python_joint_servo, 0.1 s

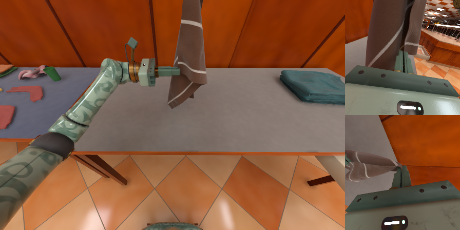R joints 143 13 -79 81 106 -121 22, 614 -58 1276, 86 -12 -50, 49 -8 87, 2. L joints 69 23 -39 88 133 -62 -37, 597 -13 1025, 6 -100 -1, -100 -6 0, 2. Torso joints 190. Base. Head 0 48. Camera 215 0 1220, 67 0 -74, 0 -100 0
right.servo_j([2.490, 0.229, -1.379, 1.419, 1.852, -2.116, 0.379])
right.gripper.move(0.002)
left.servo_j([1.205, 0.395, -0.674, 1.540, 2.326, -1.085, -0.651])
left.gripper.move(0.002)
torso.move(0.190)
base.move(0.000, 0.000, 0.000)
head.move(-0.001, 0.835)

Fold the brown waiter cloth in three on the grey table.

right.servo_j([2.490, 0.230, -1.379, 1.420, 1.851, -2.116, 0.378])
left.gripper.move(0.004)
